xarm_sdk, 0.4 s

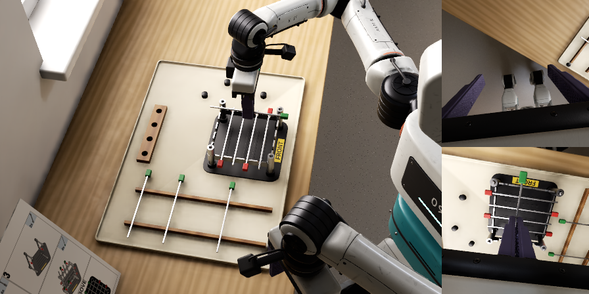R 269 -480 119, 0 0 -100, 61 79 0, 3. L 441 24 263, 0 0 -100, 0 -100 0, 128. Camera 704 362 1260, -24 -55 -80, -90 44 -4
right.set_servo_cartesian([268.8, -479.8, 119.2, -179.9, 0.0, 142.4])
right.set_gripper_position(17)
left.set_servo_cartesian([441.2, 23.7, 263.0, 180.0, 0.0, 0.1])
left.set_gripper_position(850)

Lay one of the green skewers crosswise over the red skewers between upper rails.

right.set_servo_cartesian([268.5, -479.0, 78.8, -179.8, -0.1, 142.5])
right.set_gripper_position(0)
left.set_servo_cartesian([441.0, 23.8, 263.0, 180.0, 0.0, 0.1])
